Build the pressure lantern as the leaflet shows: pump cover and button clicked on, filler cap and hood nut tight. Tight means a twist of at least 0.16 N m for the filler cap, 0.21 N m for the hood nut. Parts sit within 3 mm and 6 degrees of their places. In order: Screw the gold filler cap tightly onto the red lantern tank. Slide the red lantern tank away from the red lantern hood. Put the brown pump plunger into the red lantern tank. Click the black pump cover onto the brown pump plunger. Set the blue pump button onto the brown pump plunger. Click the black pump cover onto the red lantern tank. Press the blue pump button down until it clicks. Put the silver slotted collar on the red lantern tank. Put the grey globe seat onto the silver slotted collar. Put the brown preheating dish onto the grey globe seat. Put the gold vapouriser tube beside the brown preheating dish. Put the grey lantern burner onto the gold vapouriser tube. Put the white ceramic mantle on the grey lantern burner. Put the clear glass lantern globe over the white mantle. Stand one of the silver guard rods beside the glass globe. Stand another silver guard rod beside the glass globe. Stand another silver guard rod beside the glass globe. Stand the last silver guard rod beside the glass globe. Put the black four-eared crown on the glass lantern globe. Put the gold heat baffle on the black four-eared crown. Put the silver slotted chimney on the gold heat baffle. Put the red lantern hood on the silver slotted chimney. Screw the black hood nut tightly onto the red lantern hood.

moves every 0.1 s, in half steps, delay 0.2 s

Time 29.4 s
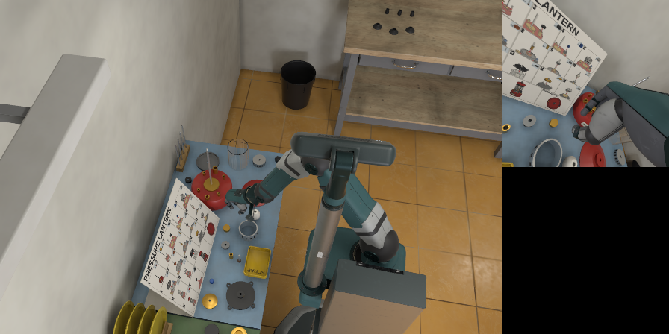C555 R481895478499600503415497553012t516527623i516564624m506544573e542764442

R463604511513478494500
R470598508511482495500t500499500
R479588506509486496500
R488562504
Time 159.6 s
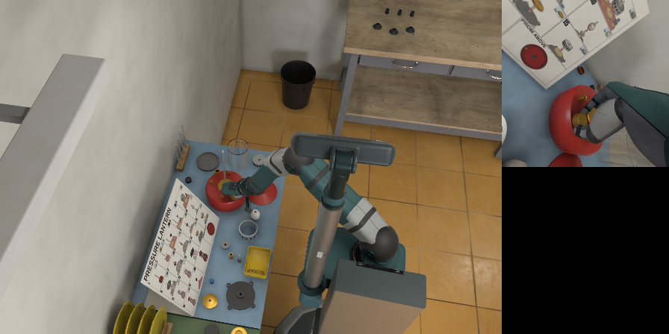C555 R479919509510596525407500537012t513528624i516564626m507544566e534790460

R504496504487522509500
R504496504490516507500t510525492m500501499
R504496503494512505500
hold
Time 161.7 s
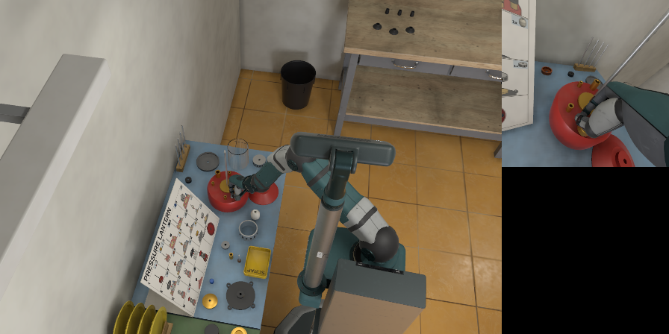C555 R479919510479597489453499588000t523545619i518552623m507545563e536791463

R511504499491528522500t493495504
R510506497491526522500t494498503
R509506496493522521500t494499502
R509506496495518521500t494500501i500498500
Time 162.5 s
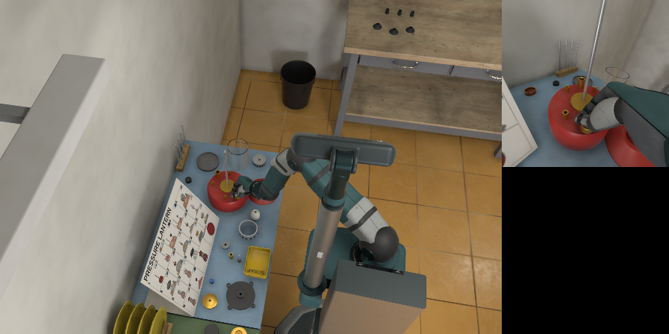C555 R480918510449586491482500598000t521546623i516557625m506543573e536793465

R504504500m500500497
Rt494496502i499499501m500500503
Rt494495501i499501500
Rt495506497i501490496m500500502
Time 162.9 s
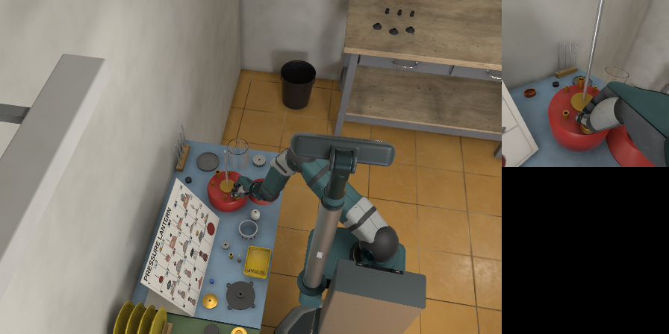C555 R479919510448585492483499599000t521547622i517555625m506543570e536793465

Rt497517492i504480491m500500497
Rt498521490i505476489
Rm500500497
Rm500500497
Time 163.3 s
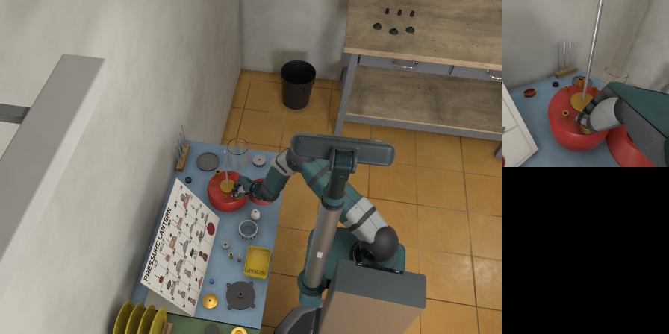C555 R479919510448585492483499599000t521547622i516555625m506543571e536793465

Rt494497501i501498499m500500504
R505502497t495506497i502488495m500500502
R503498496t496515492i504479490m500500499
R501494497t497519491i504476489
R501486497t497518491m500500497
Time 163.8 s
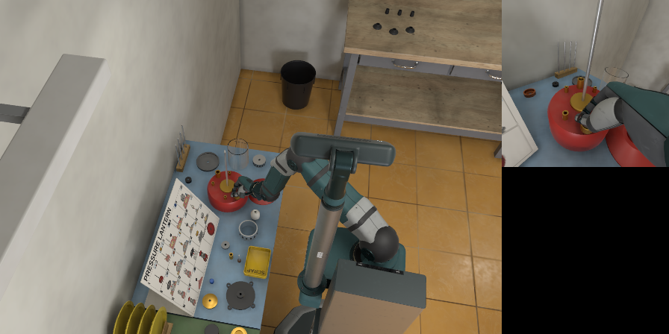C555 R480919510448585492483499599000t522547622i516555625m506543572e536793465

R503478496i504477489m500500497
R501476497m500500497
R499482498m500500497
R499490498m500500497
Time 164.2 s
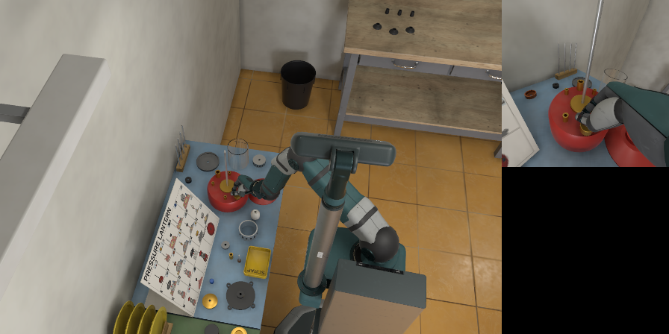C555 R480915510448585491483500599000t522549622i517555625m506544567e537791464

hold
Rm500501498
hold
Rt496516492
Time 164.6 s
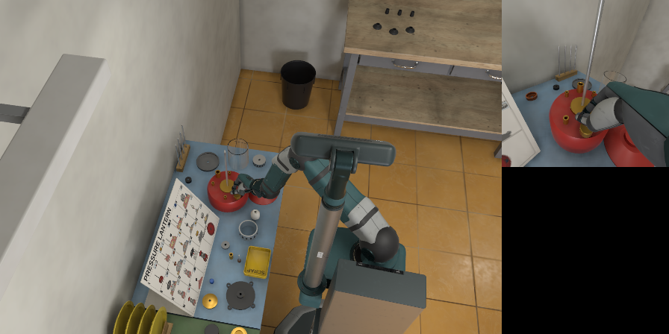C555 R480914509448585491483500598000t522549622i517555625m506544564e538789463

R501500502501498497500t495506497i502487494m500500502
R501500502502496495500t494485502i500506499m500498504
R501498502506490490500t493472503i499520501m500499509
R502498499509484487500t494471502i499521501
R502498499513478480500t497480501m500500505
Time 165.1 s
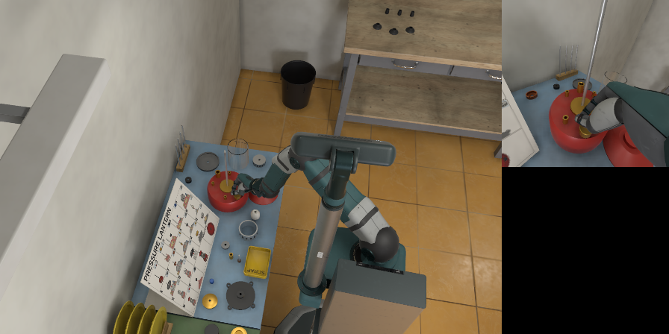C555 R480914510450586491481499598000t520542623i516556624m506543566e538789463

R500498500514476478500m500500502
R500498500514474478500m500500502
R500498500514474478500t500499500i500501500
R500498500514474480500
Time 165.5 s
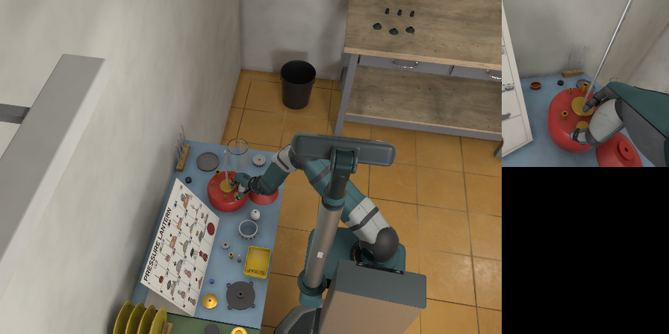C555 R480914510464593492465495594027t515518624i515576625m506543573e538787463

R500498500513474480500
R502500499512474479500
R502500499512472479500
R502500499513472480500
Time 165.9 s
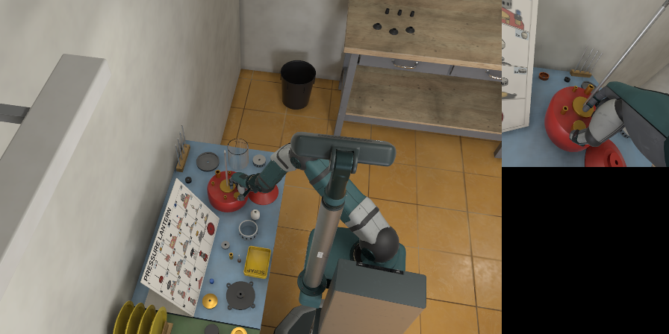C555 R481914510479598496447493585028t515517624i515576625m506543574e538786462

R500500500513472480500
R502500499513472480500
R502502499513472480500
R502504499511474481500
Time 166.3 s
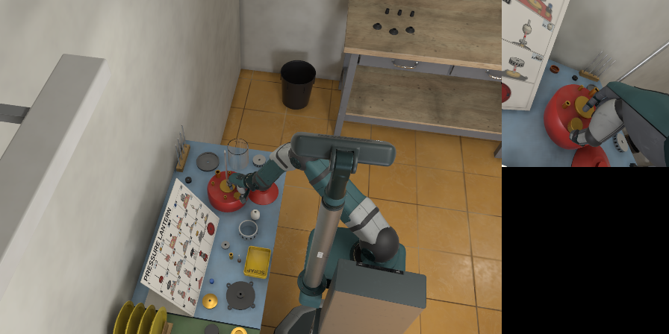C555 R482914510494600502431494572028t515517624i515576625m506543574e538786461

R501506497510476484500
R501510497507482488500
R502514499505488491500
R500516500
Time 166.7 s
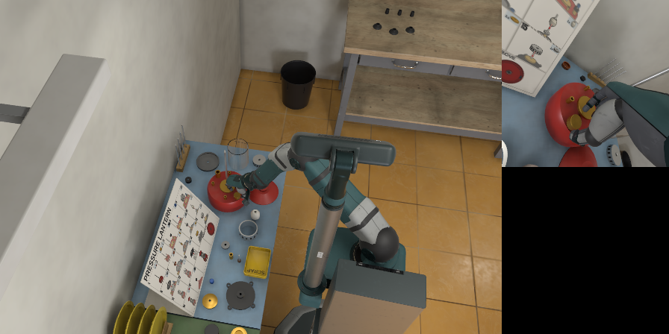C555 R483915510505599510418498558028t515517624i515576625m506543574e537786461

R500516500
R500512500
hold
hold
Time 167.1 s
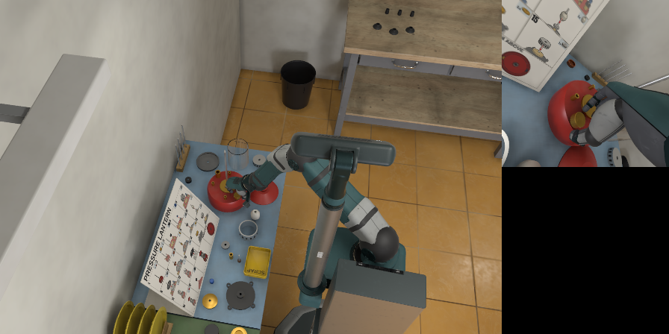C555 R483918510508599511416500555028t515517624i515576625m506543574e536788462

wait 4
R499502498t500503500i500497500
R497504499t501512498i501489498m500500498
Rt500505500i500496500m500501500
Rt501513498i501488498m500500498
Rt500497501i499503501m500500501
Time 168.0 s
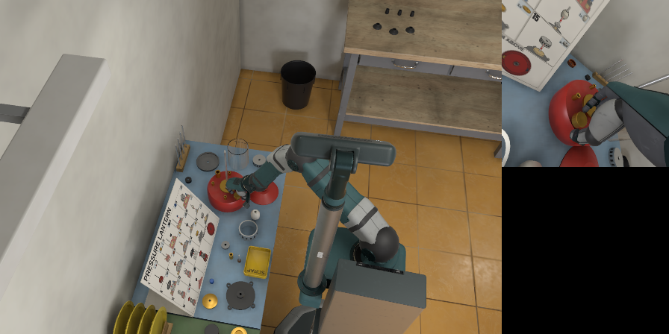C555 R483919510508599511416500555023t515520624i516573625m506543574e536789462

hold
Rt500499500i499500500
Rt500510498i501489498m500500498
Rt501519495i502481495m500500497
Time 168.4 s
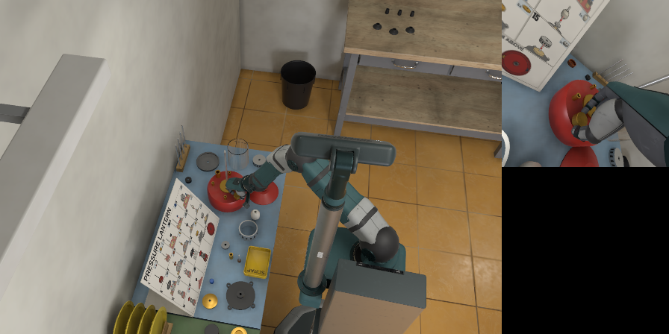C555 R482919510508599511416500555018t515524624i515570625m506543574e536789462

Rt500500501i500501501m500500501
Rt500505499i500496499m500500501
Rt501513497i502489497m500500498
Rt502520494i503482494
Rm500500497
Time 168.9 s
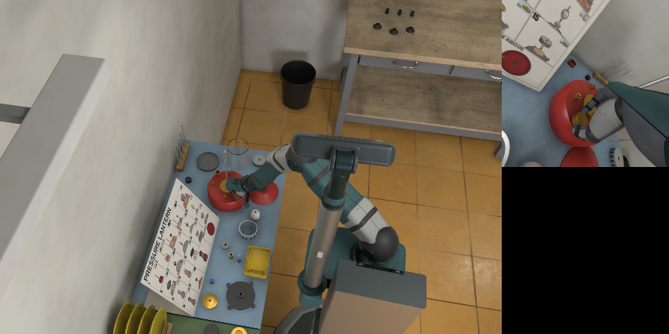C555 R482919510508599511416500555013t515527624i515567625m506543573e536789462

Rt502519494i502482494m500500497
Rm500500497
Rm500500497
Rm500500497
R500500500498502501500
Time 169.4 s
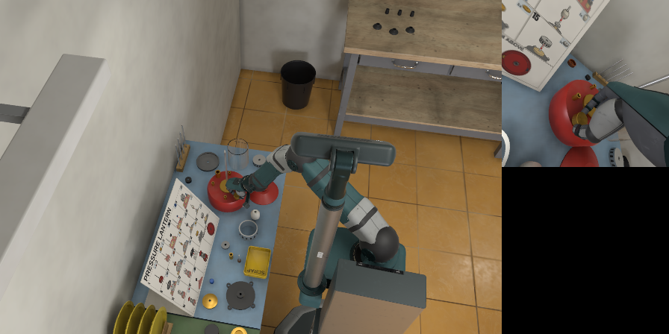C555 R482919510508599511416500555012t515528624i515566624m507543568e536789462

R501500502496504502500m500500497
R501500502496510504500
R501498502494512505500
R503498501494512505500m500501499
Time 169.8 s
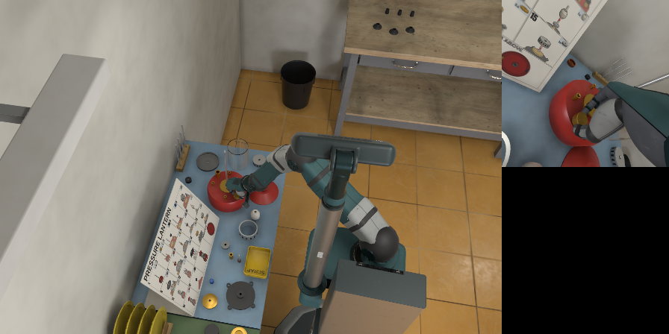C555 R482919510507599510417500557012t515528624i515566624m507543564e536789462

R501500502496508504500
hold
hold
hold
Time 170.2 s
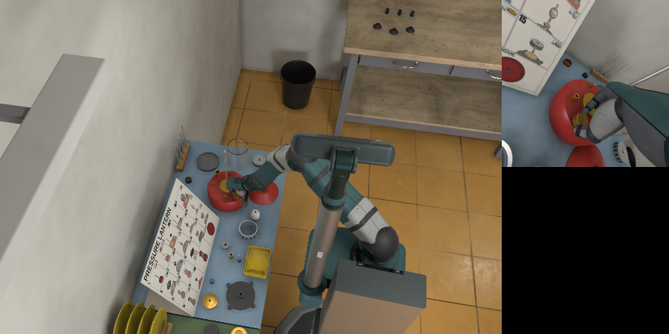C555 R482919510504600506422500562012t513528624i515565624m507544563e536789462

Rt505519494m500501500
R503498501498502501500
R504500503496504502500
R504500503495508503500
R504498503494512505500
R504498503494514505500
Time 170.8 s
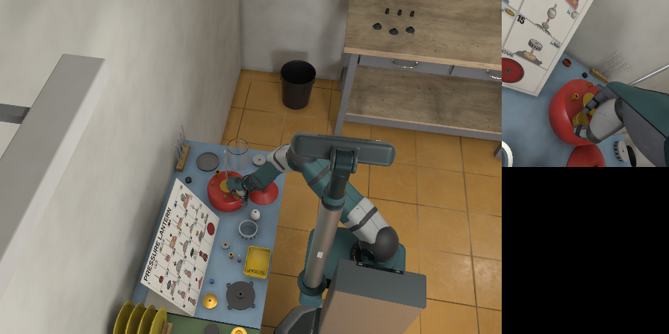C555 R482919510504600505422500563012t513528624i515566624m507545563e536789462

R504500503496510504500
R504500503497508504500t507519495
hold
hold
